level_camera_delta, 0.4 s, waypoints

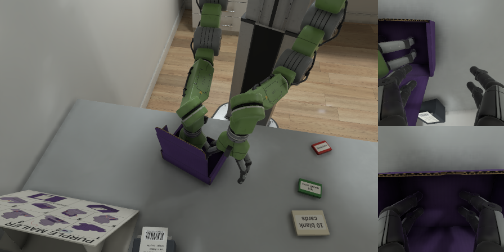R -12 826 451, 0 100 0, 85 0 -53, 71, tips 19 -43 147, 18 44 146, -18 44 146, -18 -46 147. L 90 730 347, -16 97 -16, 85 5 -53, 115, tips 18 65 147, 18 -65 147, -18 -60 148, -18 64 147. Base. Camera 1643, -3 82 57, 100 3 0

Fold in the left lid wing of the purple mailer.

R499508504501500500505t500500500i500504501m500498500r500499501 L482501489497500502499t500500500i500500500m500491498r500499500 B500500500
